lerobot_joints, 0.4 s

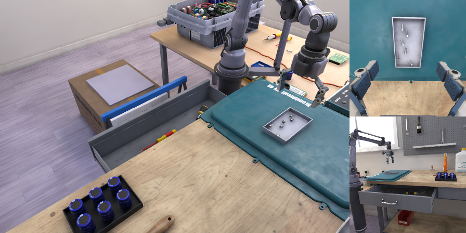R joints -22 13 102 -1 90 67, 423 166 301, 1 -1 -100, 71 71 0, 106. Camera 1103 -120 803, -74 -12 -66, -12 99 -4
{"j1.pos": -21.9, "j2.pos": 13.3, "j3.pos": 101.7, "j4.pos": -0.8, "j5.pos": 89.8, "j6.pos": 66.9, "grip.pos": 100}

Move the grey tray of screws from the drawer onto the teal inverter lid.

{"j1.pos": -21.9, "j2.pos": 13.2, "j3.pos": 101.4, "j4.pos": -0.8, "j5.pos": 89.8, "j6.pos": 66.9, "grip.pos": 100}
